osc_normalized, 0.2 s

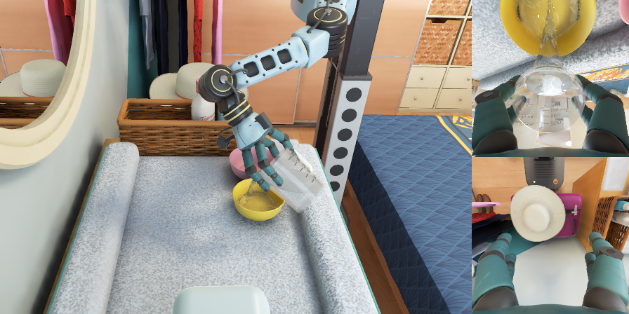R 407 63 1219, 0 0 -100, 0 100 0, 112, tips 19 -66 131, 19 66 131, -19 66 131, -19 -66 131. L 264 736 968, -60 35 -72, -50 -87 0, 72, tips 20 41 131, 19 -47 131, -19 -48 132, -19 43 131. Camera 425 1445 1491, -8 -82 -57, -100 6 5

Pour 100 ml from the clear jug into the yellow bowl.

[0.000, 0.000, 0.000, 0.000, 0.000, 0.000, -1.00, 0.000, 0.000, 0.000, 0.000, 0.000, 0.000, 0.000, 0.000, 0.000, 0.000, 0.000, 0.000, 0.009, 0.001, -0.001, 0.021, 0.040, -0.014, -0.01, 0.000, 0.000, 0.000, 0.000, 0.000, -0.006, 0.000, 0.000, -0.006, 0.000, 0.000, -0.006]
